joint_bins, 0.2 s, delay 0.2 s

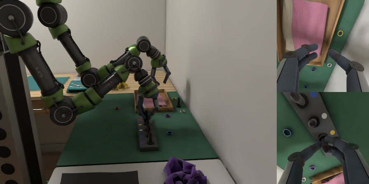R joints -18 12 112 -24 -93 -147, 538 -113 67, -4 2 -100, -92 39 4, 3, tips 0 -9 145, 12 13 147, -12 9 146. L joints -5 21 107 -10 -82 -168, 640 192 127, 12 0 -99, 98 16 12, 23, tips 0 20 145, 12 -19 146, -12 -20 146. Torso joints 554. Base. Camera 465 -1064 509, 3 94 -33, 100 -4 -2

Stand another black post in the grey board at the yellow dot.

129 129 126 129 128 128 0 128 128 128 128 128 128 128 128 128 128 128 128 128 128 128 47 128 128 128 128 128 128 128 128 128 128 128 128 128
